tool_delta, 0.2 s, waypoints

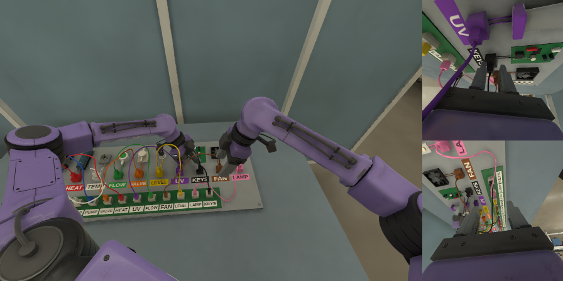R 35 477 343, -37 93 -2, 7 0 -100, 60. L -64 632 457, 48 87 -15, 29 0 96, 28. Base. Camera 694, 0 73 68, 100 0 0

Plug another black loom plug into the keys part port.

R509520446501514505529 L502512481507500512500 B500500500
